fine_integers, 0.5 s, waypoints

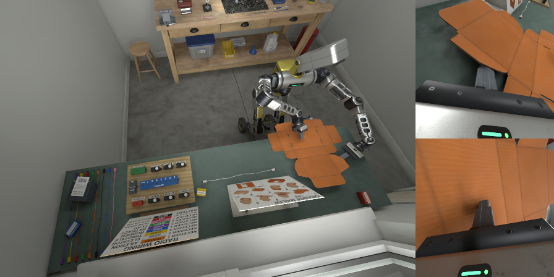R 471 -15 877, 62 35 -70, 74 2 67, 0. L 668 162 892, 36 -84 -42, -92 -39 0, 0. Base. Camera 840 -761 1941, -39 5 -92, 14 99 0
47140,-1493,87686,17290,20348,10544,0,66835,16236,89217,18646,-12404,11985,0,0,0,0

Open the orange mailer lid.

47001,-1427,86718,17442,20523,10392,0,60479,14551,96664,16309,-14687,10184,10,1,-2,1
